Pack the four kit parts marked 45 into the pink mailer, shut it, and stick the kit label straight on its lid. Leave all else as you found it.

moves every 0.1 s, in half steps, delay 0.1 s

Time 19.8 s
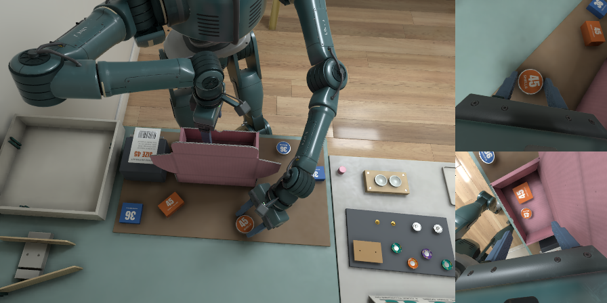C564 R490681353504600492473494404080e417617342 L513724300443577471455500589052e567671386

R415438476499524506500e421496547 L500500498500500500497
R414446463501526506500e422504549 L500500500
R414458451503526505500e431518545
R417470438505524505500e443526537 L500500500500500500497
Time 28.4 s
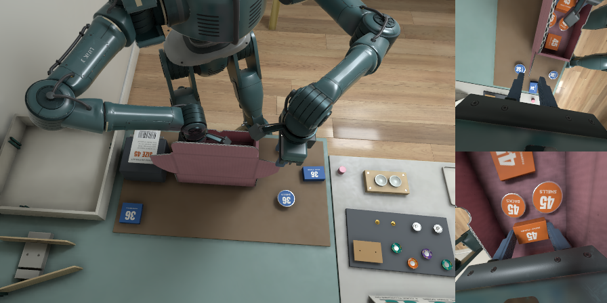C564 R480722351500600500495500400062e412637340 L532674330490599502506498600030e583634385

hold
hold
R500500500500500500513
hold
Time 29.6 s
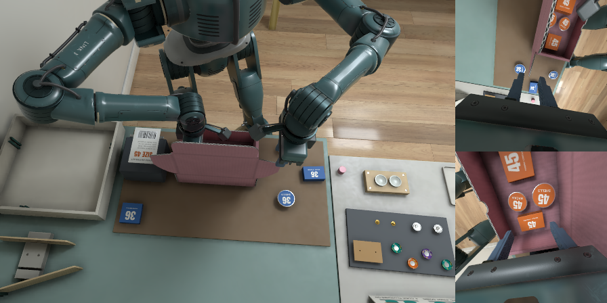C564 R480708351500600499495499400075e409632342 L532674330490599502506498600030e583634385

R480396500498502500497e463452531
R470398498
R461402492500500500497
R452408484500500498500
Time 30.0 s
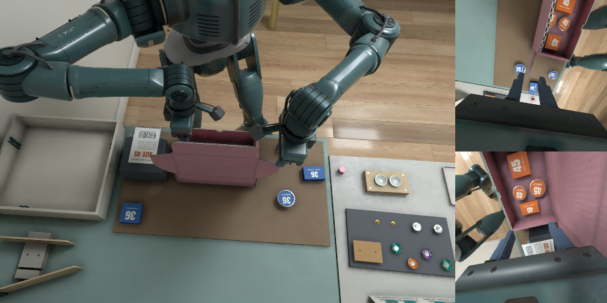C564 R475685351501600498494498400066e401623348 L532674330489599502506498600030e583634385

R446424474503500496497
R446444466503500495500
R451468453503500495497
R459490442504500493500
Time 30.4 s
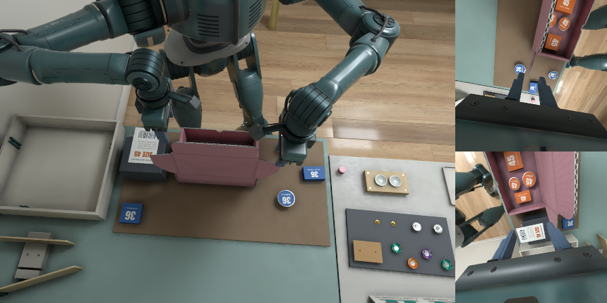C564 R464670345504600499494499400060e389624358 L532674330489599502506498600030e583634386

R472508439504498493497
R482518439502498492500
R491518453501500494497
R497510477
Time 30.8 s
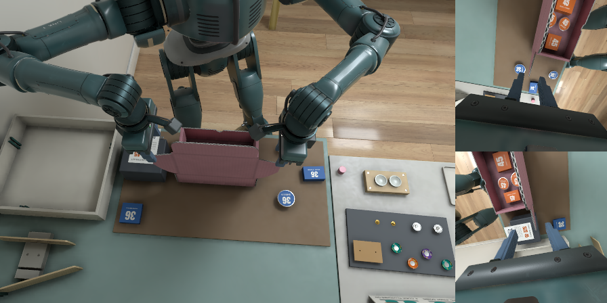C564 R458672333510599501495502400054e384628362 L532674330490599502506498600030e583634386

R501502496500500500497
hold
R500500500498500500497
hold
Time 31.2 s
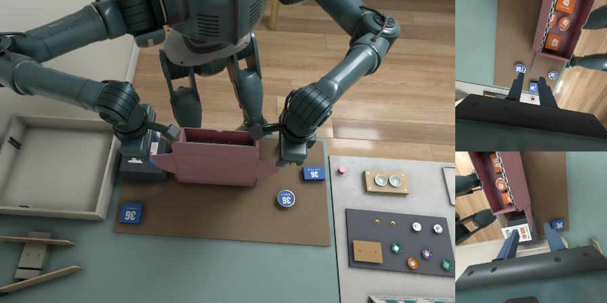C564 R458673331511599502495502400048e384629362 L532674330490599502506498600030e583634386

R500500500500500500497
hold
R500500500500500500497
hold
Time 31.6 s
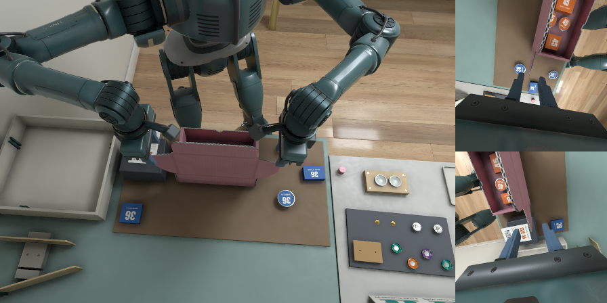C564 R458673331511599501495502400042e384629362 L532674330490599502506498600030e583634385

R500500500500500500497
hold
R502500498500500500497 L502502498 B499500499
R505500497500498500500 L504502499500498500500 B498501497
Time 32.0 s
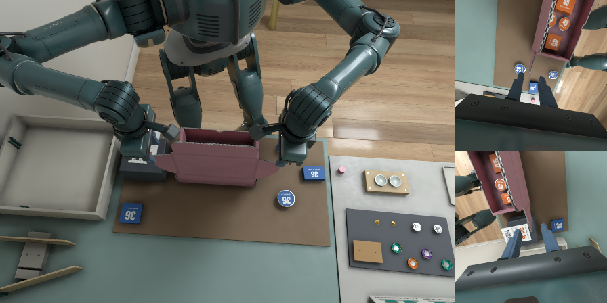C564 R458673331511599501495502400036e384629362 L532674330490599502506498600030e583634385

R507500495500498500497e507486495 L506500499 B498501495
R510500492500498500500e510488492 L511498498500498500500 B498501494
R513500486500496500497 L513500497500496500500 B497502492
R513502484500496500500 L515500495 B496503490
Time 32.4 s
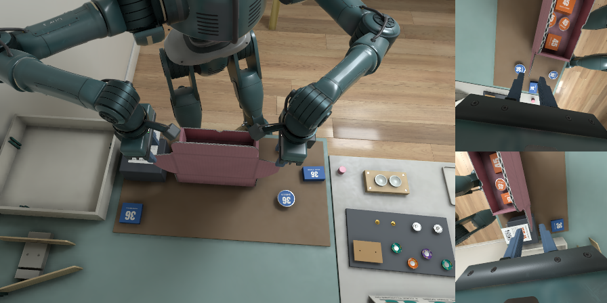C564 R458673331511599501495502400030e385627363 L532674330490599503506498600030e583634386

R517498485500496500500 L519500498500496500500 B495503488
R520498482500494500500 L521500496500494500500 B495503486
R523500478500494500500 L522500494500492500500 B494503485
R525502477500494500500 L524500495500492500500 B494504483
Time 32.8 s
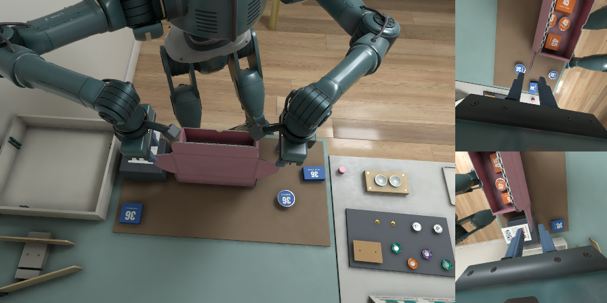C564 R458673331510599501495502400030e386626365 L532674330490599502506498600030e583634385

R525500477500492500500 L527500496498494500500 B493505482
R528500475500492500500 L530500494498492500500 B493505481
R530500474500492500500 L530500494500492500500 B492505480
R533500470498492500500 L532500494500492500500 B492505478
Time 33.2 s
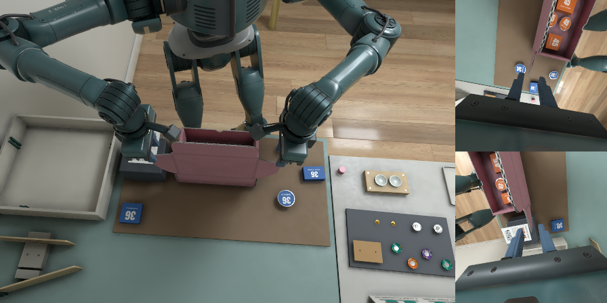C564 R458673331510599502495502400030e388624369 L532674330490599502506499600030e583634385

R533500470498490500500 L534500495500492500500 B491505477
R535500471500490500500e536486473 L534500493500490500500 B491505477
R535500469500490498500e538486473 L534500493500490500500 B491506477
R536500467500490500500 L536500493500490500500 B491506476
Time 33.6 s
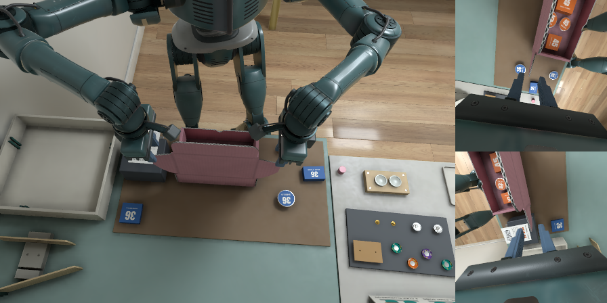C564 R458673331510599502495502400030e391622374 L532674330490599502506499600030e584634385

R536500467500490500500 L538498494500490500500 B491506476
R535500469500490500500 L536498493500490500500 B491506475
R535502469498492500500 L534500493500490500500 B490506475
R537500469498492500500 L537500491500490500500 B490506476
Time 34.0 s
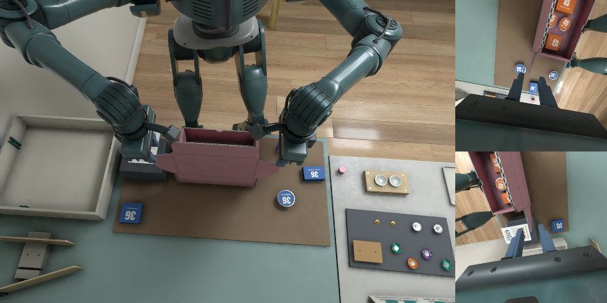C564 R458673331510599502495502400030e395620379 L532674330490599502506499600030e584634385

R535500469500490500500 L536500493500490500500 B491506477
R535500469500490500500 L534500493500490500500 B492506477
R533500470500492500500 L532502492500492500500 B492505478
R530500472500492500500 L532500492500492500500 B492505478
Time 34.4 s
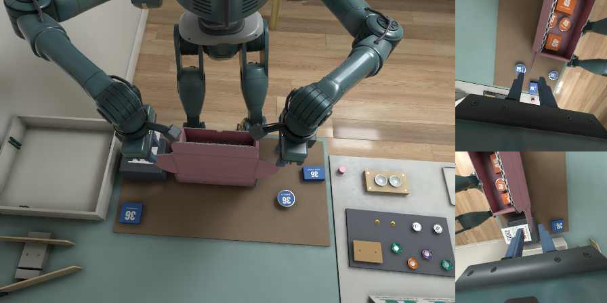C564 R458673331510599502495502400030e400620384 L532674329490599502506499600030e584634384

R528500473498492500500 L530500494500492500500 B492505479
R528500473498492500500 L530500494500492500500 B492505480
R528500475500492500500 L527500496500492500500 B493504482
R525500477500494500500 L524500495500494500500 B493504483
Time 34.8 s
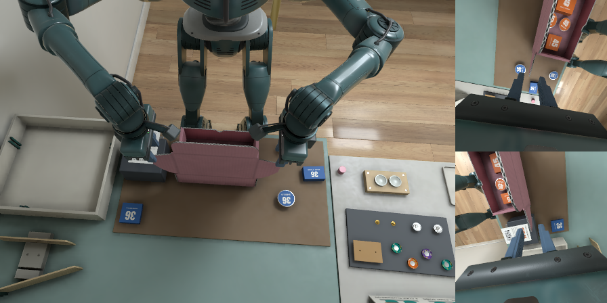C564 R458673331510599501495502400030e405620389 L532674330489599502506499600030e585635384

R521500480500494500500 L522500494500494500500 B494504485
R520500482500494500500 L519500496500494500500 B495503486
R518500483500496500500 L517500497500496500500 B496503488
R513502486500496500500 L515500497500496500500 B496502490
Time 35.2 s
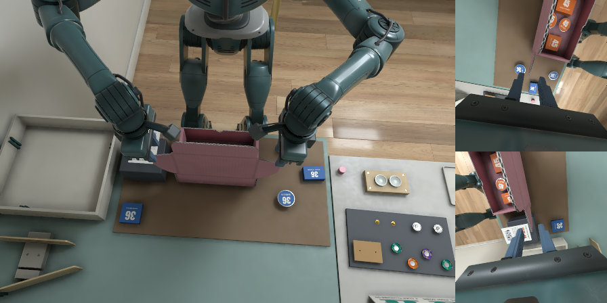C564 R458672331510599502495502400030e410621392 L532674330489599502506499600030e585635384

R513502488 L513500497 B496502492
R510500492498498500500 L511500498500498500500 B497502493
R508500493 L506500499500498500500 B498501495
R503500495500498500500
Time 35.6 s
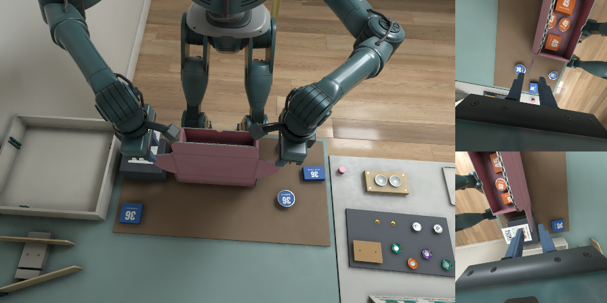C564 R458673331510599501495502400030e412622394 L532674330489599502506499600030e585635383

R500500498 L500500498
hold
hold
hold
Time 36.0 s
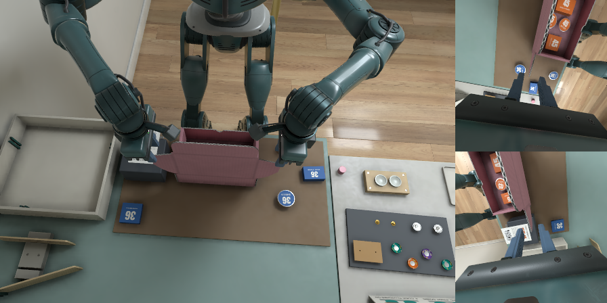C564 R458673331510599501495502400030e413622394 L532674329489599502506498600030e585635383

R500516502500502500497 L490514498
R501532506500504500500 L482530496500498500500
R501544504 L484542497
R504546503 L490544500
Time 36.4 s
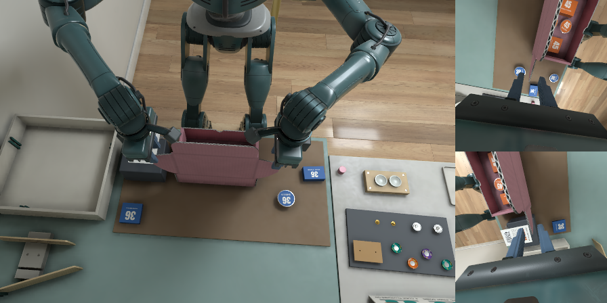C564 R458677332510599501493502400027e412623394 L530678329490599502505498600030e584636383

R504542503 L494542501
R504532501 L496534499
R502518500 L498520500
hold
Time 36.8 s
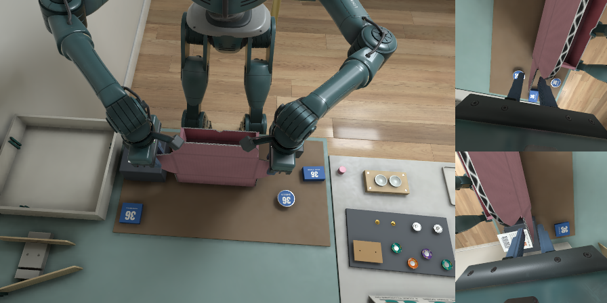C564 R459685332510599501493502400027e411627394 L528686329490599502505498600030e584640383

hold
R500500500500500500473 L500500500500500500471
L500500500
hold
